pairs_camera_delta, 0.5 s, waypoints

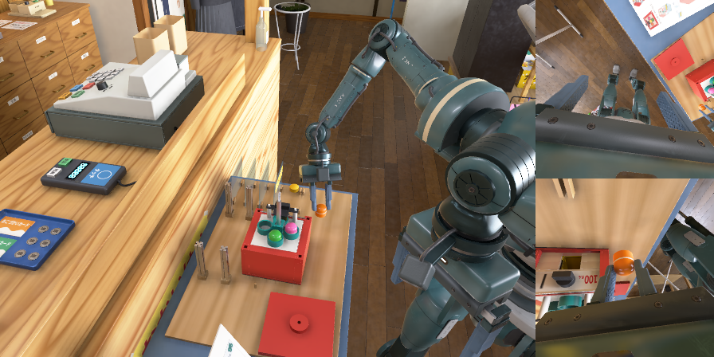R 154 79 1166, 6 99 12, 99 -7 11, 30. L 202 161 496, -1 79 61, -42 -55 72, 110. Base. Camera 876, 1 -79 -61

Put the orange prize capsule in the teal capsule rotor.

R: position x=-11 y=-108 z=-90 rotation rx=+0.1 ry=-4.7 rz=-3.6 grip=-30 | base forward=+0 left=+0 turn_left=+0.0
